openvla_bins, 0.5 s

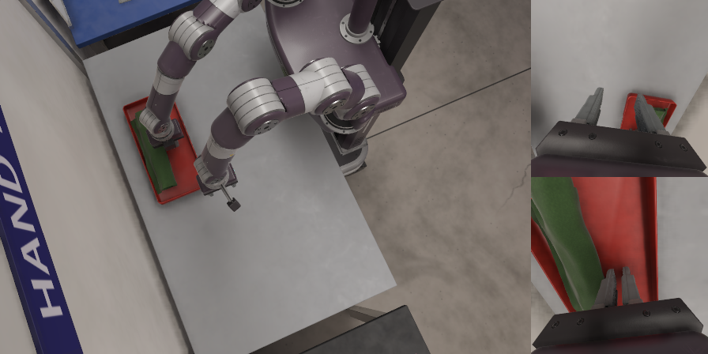R -291 -105 1505, 1 22 98, 92 -37 7, 14. L -123 26 1345, 2 21 98, -92 38 -6, 56. Base. Camera 1462, -1 -22 -98

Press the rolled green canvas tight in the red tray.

125 130 127 128 128 128 38 128 128 128 128 128 128 152 128 128 128
